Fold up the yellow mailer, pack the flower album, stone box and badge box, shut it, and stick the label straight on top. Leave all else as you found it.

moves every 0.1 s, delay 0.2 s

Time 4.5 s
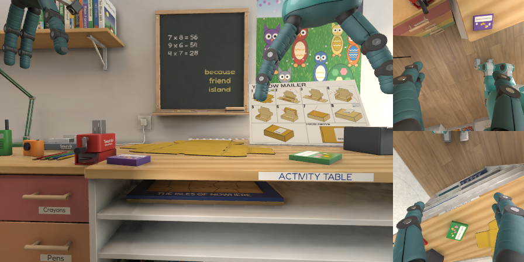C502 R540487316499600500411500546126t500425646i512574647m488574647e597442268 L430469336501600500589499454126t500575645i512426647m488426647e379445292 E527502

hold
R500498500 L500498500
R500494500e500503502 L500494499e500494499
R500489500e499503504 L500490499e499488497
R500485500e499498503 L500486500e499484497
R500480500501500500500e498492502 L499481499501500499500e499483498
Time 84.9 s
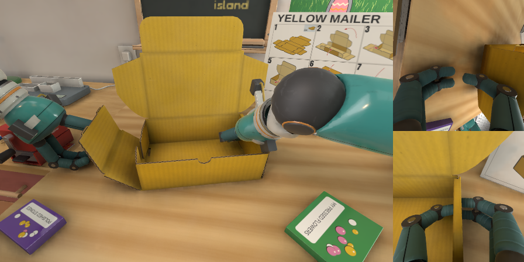C532 R527562342495569572599493513004t500487629i512509630m488508629e594520261 L446560327559579518579439511014t500517629i512485631m488485630e382466270 E500532

L519486507512489491500t500507500i500495500m500495500
L524483506512489488500t500508500i500495500m500495500
L527484505511490487500t500507499i500495500m500495500
L527490505510490490500t500509501i500494500m500494500
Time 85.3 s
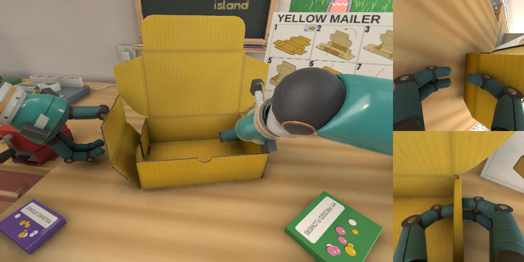C532 R527562342495569572599493513005t500487629i512509630m488508629e594520261 L454554331563566540569428509027t500524629i512480631m488480630e378468266 E500532

L528496505508492495500t500506500
L526500504503495502500t500507500i500495500m500495500e519495522
L524501504500499507500i500496500m500496500e526479530
L520503503498500512500
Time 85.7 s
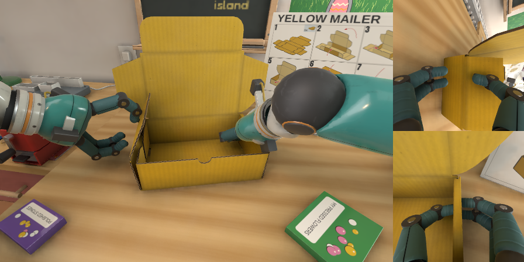C532 R527562342495569572599493513004t500487629i512509630m488508629e594520261 L465550333564552556559420507041t500532629i512474631m488474631e379476266 E500532

L515505502498500516500t500498502i500501500m500501500
L508506502498500518500t500498503
L503507502499499520500t500495502i500504499m500504499
Ri500490496m500489494 L502508503500498522500
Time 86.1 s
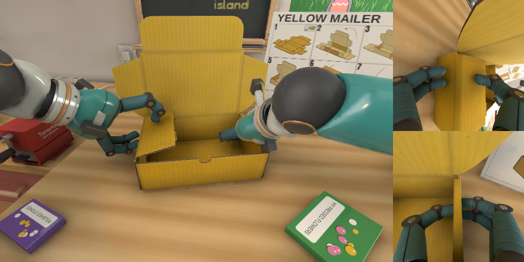C532 R527562342495569572599493513004t500487629i512509630m488508629e594520261 L472550334553563556572431509046t500534628i512471631m488471630e392463279 E500532

L500508504501497524500t500497499e562469521
L499508505502497525500t500496499i500503500m500504500e556480515
L497509505503497524500i500503500e549491511
L497509504503498522500m500503500e539499508
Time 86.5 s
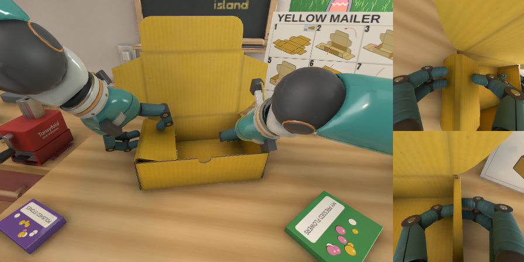C532 R527562342495569572599493513004t500487629i512509630m488508629e593520261 L473553335530576558589457511039t500531629i512475630m488474630e414448289 E500532

L497509503502498520500t500497500i500503500m500502500e530506506
L497510503502499518500t500497500m500502500e524511505
L498511503502499514500t500497500i500502500m500502500e517515504
L499511503503499509500t500496500i500502500m500503500e510517503
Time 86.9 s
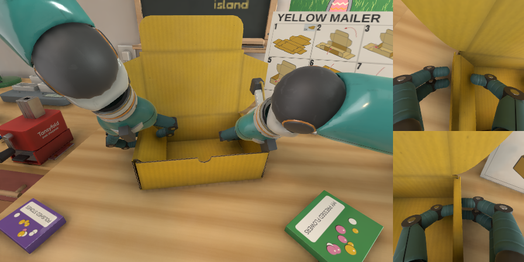C532 R527562342495569572599493513004t500487629i512509630m488508629e594520261 L472556337503579561598486513034t500528629i512478630m488478630e431447292 E500532

L498508502504500507500t500496500i500503500m500503500e504516502
L497505501504502511500t500495499i500503499m500503499e504515502
L496503501503503514500t500495499i500504499m500504499e503515501
L495503500t500494498i500504499m500504499e498512501
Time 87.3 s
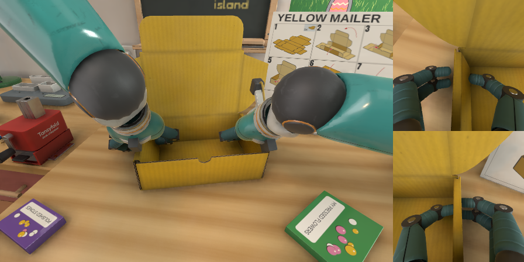C532 R527562342495569572599493513004t500487629i512509630m488508629e594520261 L471560338491576565599500513028t500526629i512481630m488481630e436453294 E500532

L495503500500500503500e494508500
Lt500493498m500502500
Li500503499m500502500
Lt500493498
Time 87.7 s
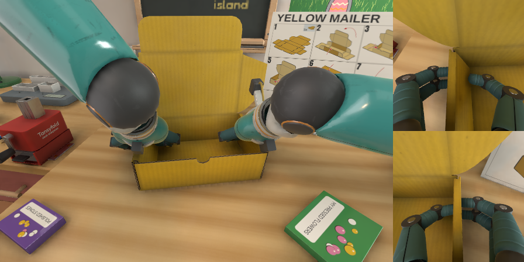C532 R526562342495569572599493513004t500487629i512509630m488508629e593520261 L470560338485573567599510511024t500525628i512483629m488484629e436458294 E500532

Lt500492497m500502499
Li500504498
L495502500500500500500m500502499
L495501500t500491497i500505498
L495500500m500503499
Lt500490496i500505498
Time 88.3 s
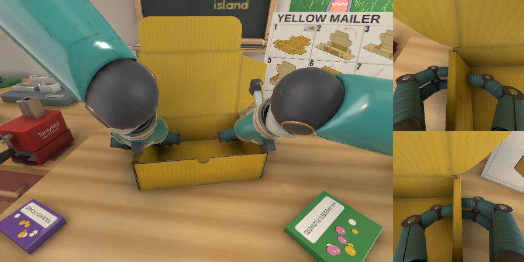C532 R526562342495569572599494513004t500487629i512509630m488508629e593520261 L470560338486573567599510511023t500524629i512484629m488486628e435458294 E500532

Ri500491497 L495500501t500486495i500509497m500506498
Lt500485494m500507498
L496500501i500510497
Lt500486494i500510496m500507498
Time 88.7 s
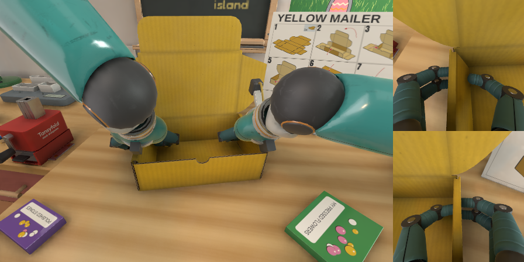C532 R526562342495569572599494514004t500486629i512509630m488507629e593520261 L470560337486573567599510511020t500523629i512485629m488487629e435458294 E500532

Lt500487494i500510496m500507497
Lt500488494i500510496m500507497
Lt500489495i500510496m500507498
Lt500489495i500510496m500507498
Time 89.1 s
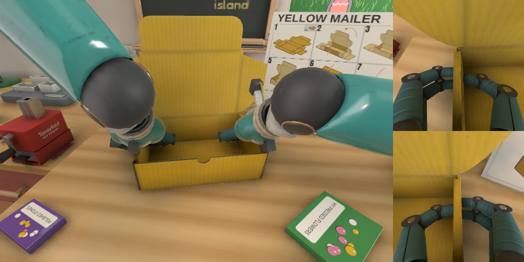C532 R526562342495569572599493513004t500487629i512509630m488507629e593520261 L469560337485573567599510511006t500514627i512490628m488492627e435458294 E500532

L501499501i500511495m500508497
Lt500488493i500512494m500509496
L501500501500500500500i500513494m500510496
hold
hold
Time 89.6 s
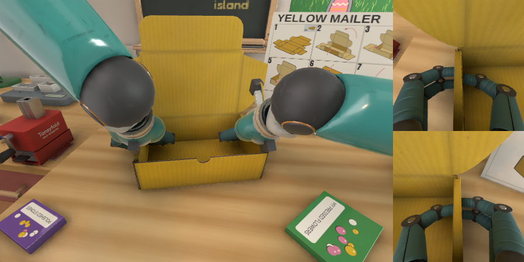C532 R526562342495569572599493513004t500487629i512509631m488507629e593520261 L469559338485573567599510511005t500514629i512491630m488493629e435457294 E500532

L501503500502500500500
L502505500504501500500t500488493i500511493m500508495
L501506500506501501500t500489494i500510494m500507496
L501508500506501501500t500490495
L500509500506501501500t500491495i500510494m500507497e502516501
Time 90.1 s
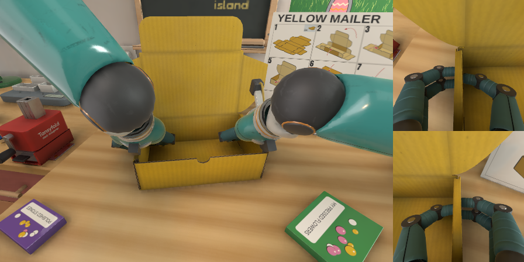C532 R526562342495569572599493513004t500487629i512509631m488507629e594520261 L469560338485571569599509511005t500514629i512491630m488493629e435459294 E500532

L500510499506501501500t500492496i500509494m500506497e499519501
L501511499506501501500i500508496m500506498e498521500
L501512499507501501500e499523500
Li500508496m500506498e502522500
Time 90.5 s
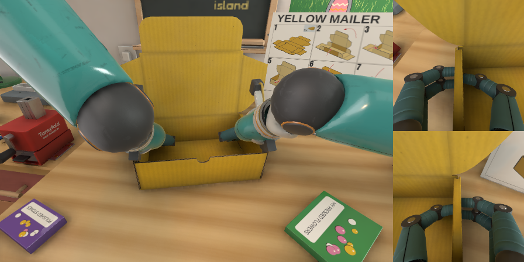C532 R526562342495569572599493513004t500487629i512509631m488507629e593520261 L469560338485565575599509511005t500514629i512491630m488493629e435462294 E500532

L500512499508501502500m500506498
hold
Li500508496
hold
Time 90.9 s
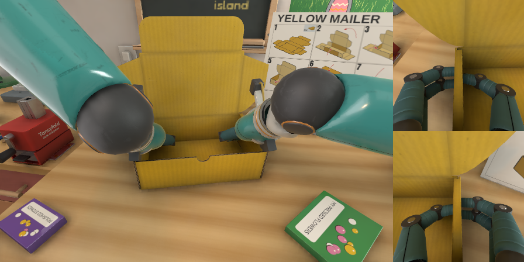C532 R527562342495569572599493513004t500487629i512509631m488507629e594520261 L469560338486564576599509511005t500513629i512490631m488492629e433465294 E500532

hold
L500511499505501502500
L501509499502500502500
R503505499499501500500 L502507500499501499500
R503505497499503500500 L502506502497503497500
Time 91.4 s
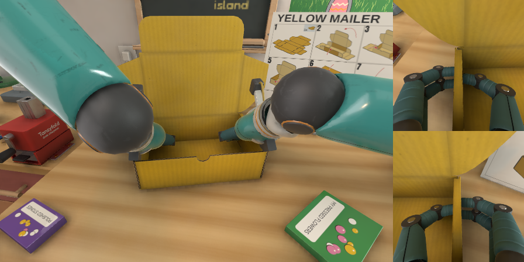C532 R526562342495569572599493513004t500487629i512509631m488507629e594520262 L469560338486565575599509511005t500513629i512490631m488492629e433464294 E500532

R504505496499504500500 L502505504499504498500
R504505495499505500500e495508493 L502505505501505500500
R503505495499504499500e493511491 L502505504501505501500
R501505497498502500500t500510493i500494497m500492495e494509492 L500505503500503500500t500495497i500506498m500504498
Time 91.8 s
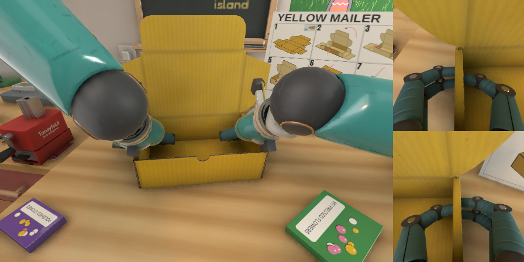C532 R527562341497569572599494510004t500487629i512508631m488507629e593521261 L470560339490569572599506508005t500513629i512491630m488492629e430462294 E500532

R500504499496502502500t500504498i500498499m500497498 L500503503498500498500t500498499i500502499m500502499
R499503499493503504500t500499500i500501500m500501500 L500501503495498496500t500501500i500499500m500499500
R499502500493502504500t500498500i500502500m500502500 L500500503494498495500t500502500i500498500m500498500
R499500500494501503500t500499500i500501500m500500499 L500499502495498496500t500501500i500499500m500499500
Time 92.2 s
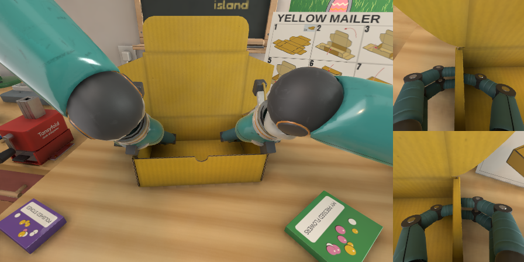C532 R528562340500571571600495505005t500487629i512509630m488508629e591524258 L470560340493569572600505504005t500514629i512491630m488492629e429462294 E500532

R500499500t500498500i500501500m500501500 L501498500497499498500t500501500i500498500m500499500
R500497500t500496500i500504500m500503500 L500497499t500504500i500496500m500497500
R500491499t500487501i500515500m500514500 L500491499t500511501i500488500m500486500
R500483499t500497500i500507500m500507500 L500484499t500503500i500496500m500492500
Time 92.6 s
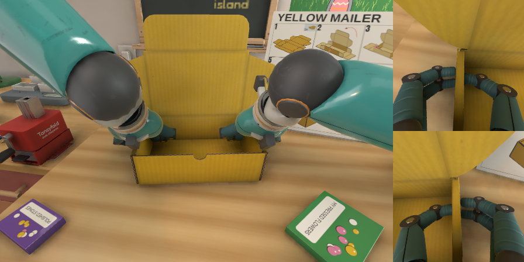C532 R527562340498576565600500503009t500484629i512511631m488510630e590523259 L470559340495574567600500507009t500515629i512489630m488489630e427459293 E500532

R501473497t500492500i500511500m500511501e504491508 L500473497499500500500t500508500i500490500m500488500
R502466493498500500500t500500499i500502500m500503501e506487510 L499466492497500500500t500501500i500497500m500497500
R506468483492500500500t500491501i500510500m500510501e507487509 L496468482492499500500t500509500i500489500m500491500
R510474473487500500500i500507500m500508500e507488506 L493475471487499499500
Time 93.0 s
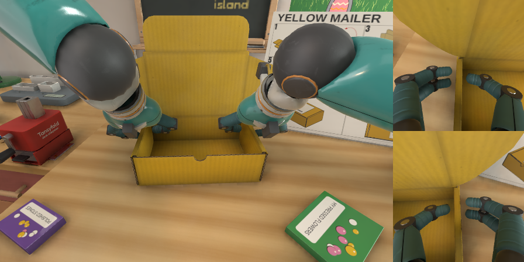C532 R527554339498576565600500503026t500477630i512521631m488520630e591521261 L471552340496575567600500506025t500522629i512481630m488479630e426453292 E500532

R513482466483500499500t500494501e507491504 L491483465484500499500
R513485467483499498500t500500499i500501500m500501500e507491504 L490485466482500500500t500501500i500499500m500499500
R510493475489493497500t500496503i500508506m500508506 L485487475482500500500t500505504i500492507m500492507
R507498485496486496500t500492510i500512515m500512515 L482488484482500500500t500508508e488475486
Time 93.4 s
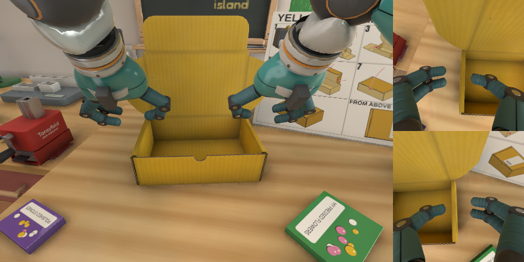C532 R531542329498585552600500503043t500469630i512529631m488529631e594516264 L468540328497584554600499507042t500530629i512471630m488471630e420438288 E500532

R504502491499486496500t500477515i500519514m500519514 L484494488484501500500t500507507i500493507m500492507e520461487
R503502494499489498500t500473512i500526509m500526509 L487493496491499500500i500497503e544454487
R503501495500491498500t500477506 L492491504e534469490
R503502495500492498500i500513501m500514501 L496498502e513491497
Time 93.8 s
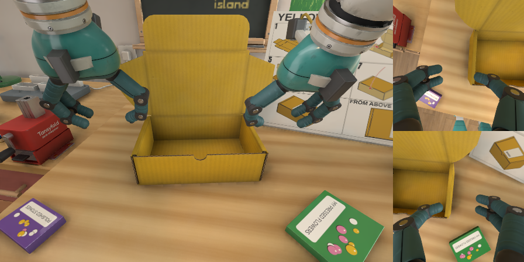C532 R534539321495590543598496519066t500459640i512542644m488542643e600513263 L463536319498595531600500505057t500537636i512463637m488463637e419424282 E500532

R501502495499492498500i500505500 Le501499500
R501500496500491498500 Lt500501500
R503500496500492498500
R502502496500495499500
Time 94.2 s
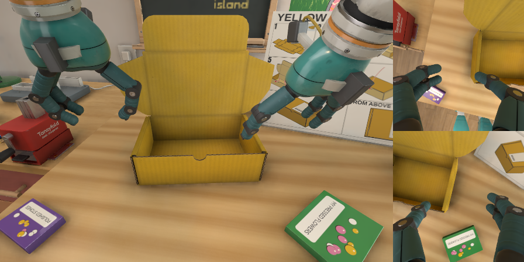C532 R535540318492590542595494531109t500437646i512562647m488563647e603512262 L460534320498596529600500507059t500538637i512462639m488462639e428416279 E500532

R500500499500498500500
hold
hold
hold
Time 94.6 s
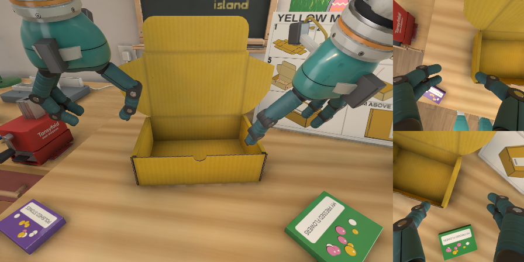C532 R535540317490590542592492539109t500437646i512562647m488563647e605511261 L460534320498596529600500507060t500539637i512462639m488462639e428417279 E500532

hold
hold
L499501499
hold
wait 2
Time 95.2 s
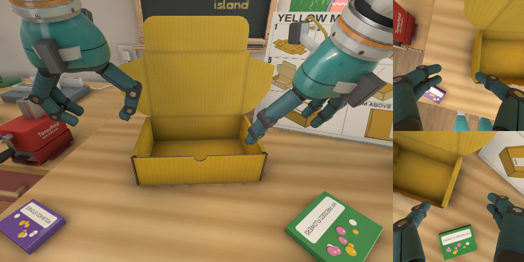C532 R535540317490590542592492539109t500437646i512562647m488563647e605511261 L460534319498596529600500507060t500539637i512462639m488462639e428417279 E500532

Lt500502501i500499501m500499501
Lt500509506i500491505m500492505
Lt500522509i500483508m500484508
Lt500528508i500470507m500470507
Lt500523503i500473503m500473503
hold
Lt500508498
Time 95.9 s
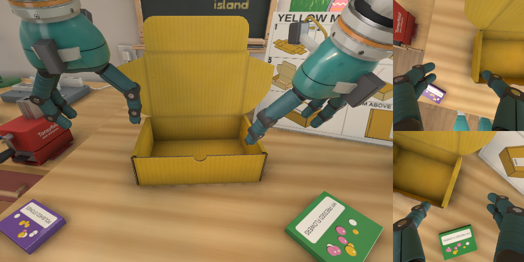C532 R535540317490590542592492539109t500437646i512562647m488563647e605511261 L460534319498596529600500507099t500559646i512443647m488444647e428417279 E500532

Lt500505499
Lt500503499
hold
Rt500498500i500502500m500501500
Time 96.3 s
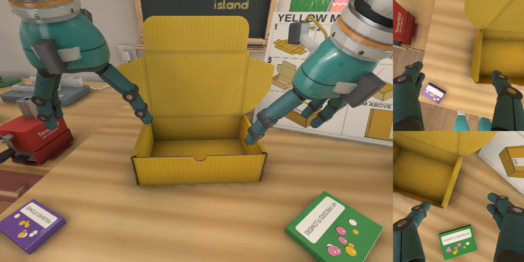C532 R535540317490590542592492539109t500437646i512562647m488563647e605511261 L460534319498596529600500507126t500574646i512426647m488426647e428417279 E500532

Rt500495500i500505500m500504500
Rt500491500i500509500m500508500
Rt500491500i500509500m500509500
hold
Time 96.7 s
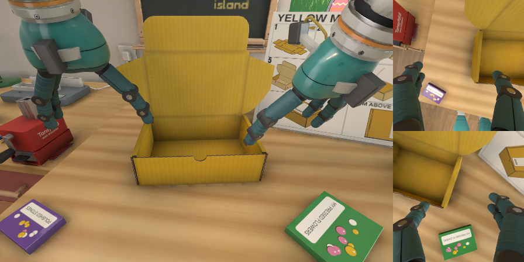C532 R535540317490590542592492539116t500433646i512566647m488566647e605511261 L460534319498596529600500507126t500575645i512426647m488426647e428417279 E500532

hold
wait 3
L501500500
L502500501501501499500
L504500503501503498500
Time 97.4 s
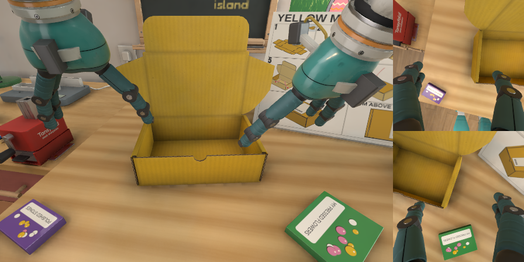C532 R535540317490590542592492539126t500425646i512574647m488574647e605511261 L460534319498596529600500507126t500575645i512426647m488426647e428417279 E500532

L506500504502505496500
L509499505503507495500
L511499505503508495500
L514498505504510494500
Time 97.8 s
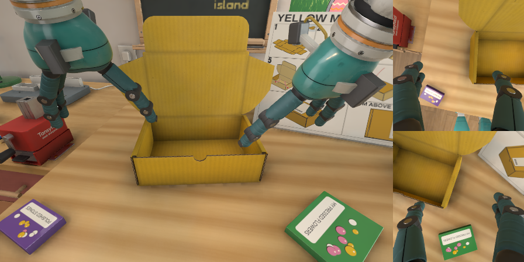C532 R535540317490590542592492539126t500425646i512574647m488574647e605511261 L462534321502595531600497503126t500575645i512426647m488426647e426417279 E500532

L516497505504512492500
L518496504504514491500
L519495503505515491500e488506500
L520494501506516490500e486505499
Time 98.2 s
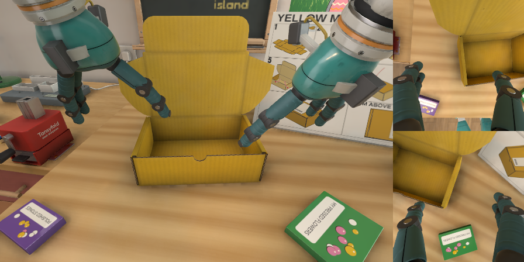C532 R535540317490590542592492539126t500425646i512574647m488574647e605511261 L468533323515592535599488488126t500575645i512426647m488426647e423419280 E500532

L521493498505518490500
L521491495505520490500
L519491491506521490500e480510498
L516491488506521491500
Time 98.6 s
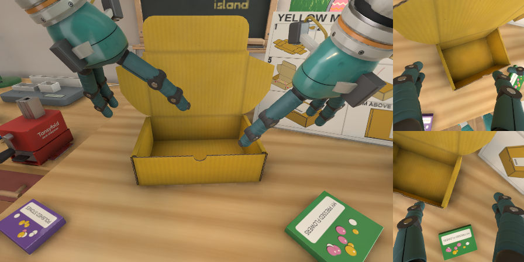C532 R535540317490590542592492539126t500425646i512574647m488574647e605511261 L477530323536586536590477463126t500575645i512426647m488426647e417421279 E500532

L514490484505522492500
L511491481505524492500
L507493479506524493500
L501495477506524496500e480510494
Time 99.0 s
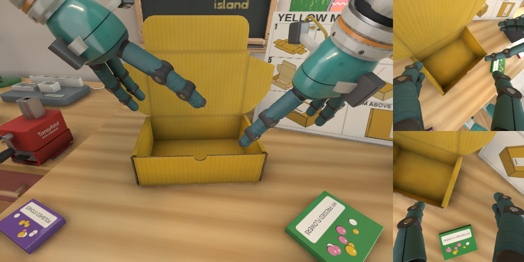C532 R535540317490590542592492539126t500425646i512574647m488574647e605511261 L485526318557577528570472435126t500575645i512426647m488426647e409425278 E500532

L497497475505524498500e482510494
L491500475505525499500e481510493
L486503476506524501500e481510492
L482506477507523503500e483510492
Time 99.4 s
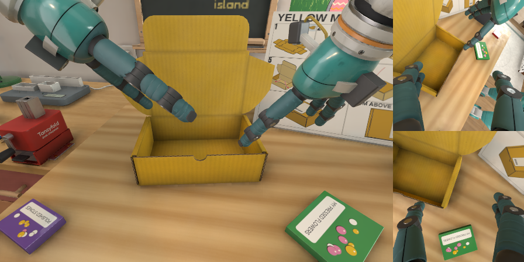C532 R535540317490590542592492539126t500425646i512574647m488574647e605511261 L486523308569572511540475412126t500575645i512426647m488426647e401429276 E500532

L478508479507522505500e483509491
L475510481506521506500e483510491
L472512484506519508500e485508491
L470513488507518509500e487506491
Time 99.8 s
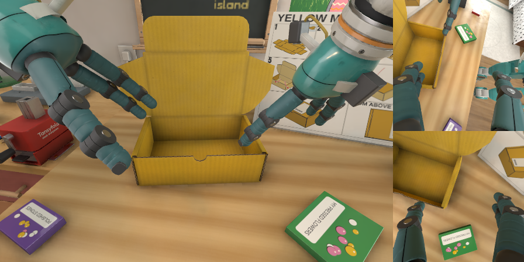C532 R535540317490590542592492539126t500425646i512574647m488574647e605511261 L479526297566575495509485402126t500575645i512426647m488426647e393433272 E500532

L468513492507516510500e488506491
L468513495506514510500e489506492
L468513497506513510500e491505493
L470511500506511510500e490505492
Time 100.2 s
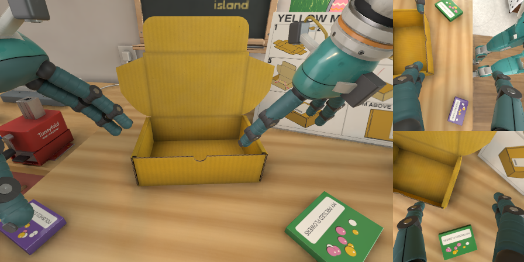C532 R535540317490590542592492539126t500425646i512574647m488574647e605511261 L465532291553584487484494401126t500575645i512426647m488426647e386437268 E500532

L472509501506509510500e491504492
L473508502506508510500e493502493
L476506503505507509500e494502494
L480505503504505507500e495502495
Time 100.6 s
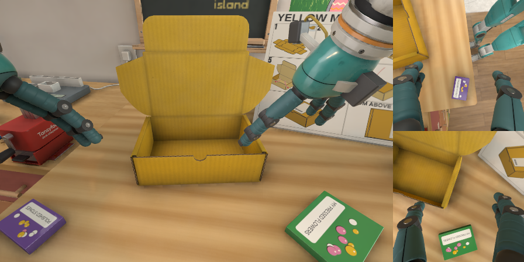C532 R535540317490590542592492539126t500425646i512574647m488574647e605511261 L451537291538592487468499405126t500575645i512426647m488426647e382439264 E500532

L484505503503503506500e497502497
L488503502503503505500e497502497
L492501502502502503500e500500499
hold
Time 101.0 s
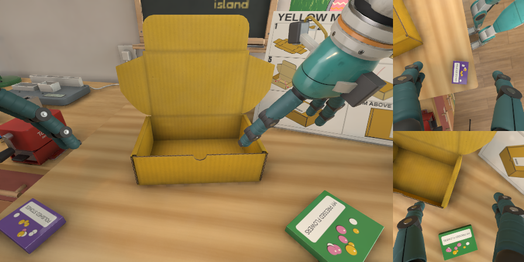C532 R535540317490590541592492539126t500425646i512574647m488574647e605511261 L442539292526596490461501408126t500575645i512426647m488426647e379439262 E500532

hold
hold
R502500495499492498500t500503500i500497500m500497500 Lt500496500i500503500m500503500
R505500491498483495500t500511500i500489500m500489500 Lt500488500i500512500m500512500
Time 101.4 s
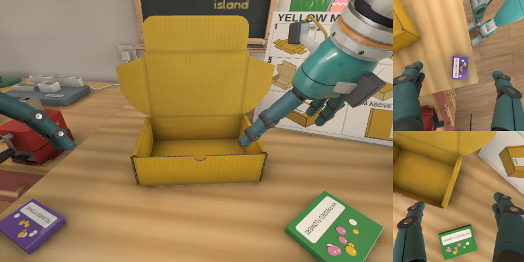C532 R535540317490590542592492539126t500425646i512574647m488574647e605511261 L440540292523597491459501409126t500575645i512426647m488426647e379439261 E500532

R507501487497476493500t500505502i500496501m500496501 Lt500488500i500512500
R508501484496470492500t500500499i500500499m500500499 Lt500489500i500511500m500511500
R508500483495468492500t500501499i500498499m500497499 Lt500493500i500511500m500511500
R508500483495468492500t500501498i500498499m500497499 Lt500495500i500511500m500511500
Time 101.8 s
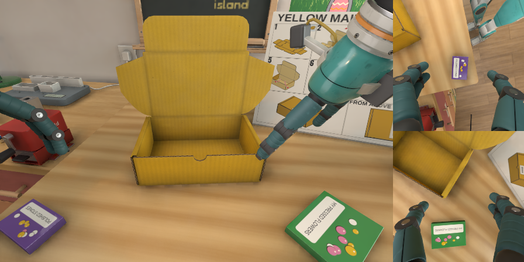C532 R537540313486593535577487563118t500432647i512567648m488567647e609507260 L440540292523597491459502409109t500563646i512438647m488438647e379439261 E500532

R508501483496468491500t500503499i500496499m500496499 Lt500495500i500510500m500510500
R508501482496468491500t500503501i500498501m500498501 Lt500494500i500504500m500504500
R508500483495468492500t500514503i500490502m500489502 Lt500493500i500504500m500504500
R508500483495468491500t500502501i500498501m500497501 Lt500502500i500502500m500502500
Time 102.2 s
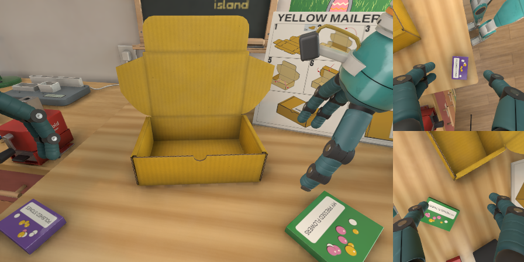C532 R541540305484596522537485592113t500434645i512564647m488564646e615500259 L440540292523597491459501409089t500556646i512449647m488450647e379439261 E500532

R508501483496468491500t500509501i500492501m500492501 Lt500497501i500507500m500507500
R507501483496469492500t500495498i500504499m500505499 Lt500497500i500501500m500501500
R508501483495468491500 Li500502500m500502500
R508500484495469491500 Lt500490500i500505500m500505500
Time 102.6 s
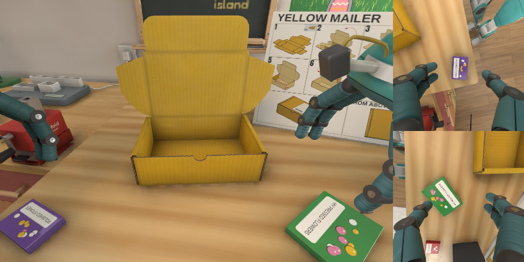C532 R544540297489599509489490599099t500442647i512558648m488557648e617494259 L440540292523597491459501409082t500553646i512454647m488454647e379439261 E500532

R506500486496474493500i500502499 Lt500499500i500498500m500498500
R504500489497479495500
R502500494499488497500 Lt500503499
R501500498
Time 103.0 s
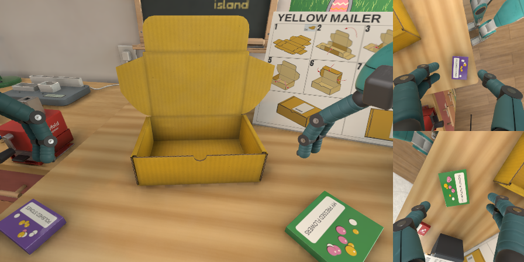C532 R547540290498600500448499586109t500436646i512563647m488563647e617491261 L440540292523597491459501409075t500547646i512455647m488455647e379439261 E500532

hold
hold
R500511499t500503500i500497500m500497500
R499523499t500505500i500498500m500499500
R499530498t500502500i500498500m500498500
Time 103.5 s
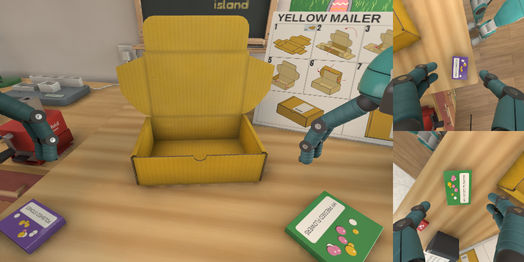C532 R548540289500600499442501582109t500436646i512563647m488563647e617490262 L440540292523597491459501409079t500549645i512452647m488452647e379439261 E500532

R500531498t500502500i500498500
R500526499t500506501i500495501m500496501
R500519499t500500501i500499500m500499500
R500516499t500498500i500501500
